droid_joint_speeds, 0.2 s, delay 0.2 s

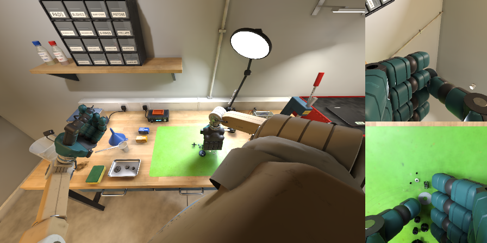R joints -20 57 105 -126 79 52, 276 -533 41, 1 -1 -100, -70 71 -1, 15, tips 0 -22 180, 43 19 183, 14 19 183, -14 19 183, -43 19 183. L joints 40 -2 43 135 -90 40, 574 -64 411, -5 -74 67, -58 57 58, 0, tips 0 15 179, 43 -6 183, 14 -6 183, -14 -6 183, -43 -6 183. Torso joints 690. Camera 75 -64 731, 50 -51 -70, -72 -70 0

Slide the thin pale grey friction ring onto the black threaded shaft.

[0.01, -0.03, -0.03, -0.03, -0.01, -0.03, 0.93, 0.000, 0.011, -0.005, 0.000, -0.013, 0.000, 0.000, -0.013, 0.000, 0.000, -0.013, 0.000, 0.000, -0.013, 0.000, 0.00, 0.00, 0.00, 0.00, 0.00, 0.00, 1.00, 0.000, 0.000, 0.000, 0.000, 0.000, 0.000, 0.000, 0.000, 0.000, 0.000, 0.000, 0.000, 0.000, 0.000, 0.000, 0.000]
